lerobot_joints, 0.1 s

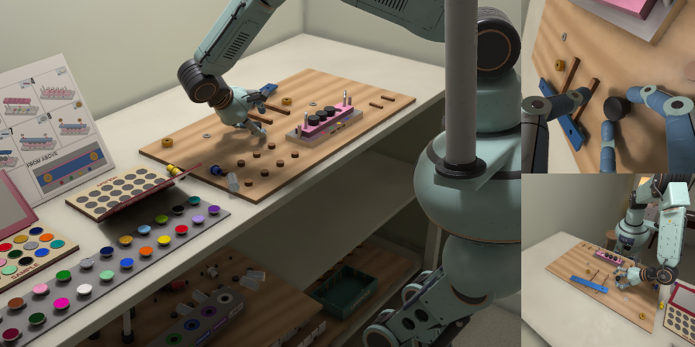R joints -30 55 82 -46 73 -30, 477 107 43, 0 -74 -67, 1 67 -74, 48, tips 0 -31 146, 28 17 147, -28 16 147. Torso joints 277. Base. Camera -527 1275 779, 56 -66 -50, -77 -64 -1
{"j1.pos": -29.8, "j2.pos": 54.9, "j3.pos": 82.2, "j4.pos": -46.1, "j5.pos": 73.4, "j6.pos": -29.8, "grip.pos": 34, "thumb_x.pos": 0.0, "thumb_y.pos": -30.7, "thumb_z.pos": 146.4, "index_x.pos": 28.0, "index_y.pos": 16.9, "index_z.pos": 146.5, "middle_x.pos": -27.9, "middle_y.pos": 15.8, "middle_z.pos": 146.7, "t1.pos": 277.4, "forward.pos": 0.0, "left.pos": 0.0, "turn_left.pos": 0.0}

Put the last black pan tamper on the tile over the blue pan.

{"j1.pos": -27.3, "j2.pos": 49.3, "j3.pos": 87.5, "j4.pos": -41.7, "j5.pos": 64.5, "j6.pos": -33.6, "grip.pos": 32, "thumb_x.pos": 0.0, "thumb_y.pos": -30.9, "thumb_z.pos": 146.2, "index_x.pos": 27.5, "index_y.pos": 16.3, "index_z.pos": 146.5, "middle_x.pos": -26.5, "middle_y.pos": 15.5, "middle_z.pos": 146.5, "t1.pos": 277.4, "forward.pos": 0.0, "left.pos": 0.0, "turn_left.pos": 0.0}
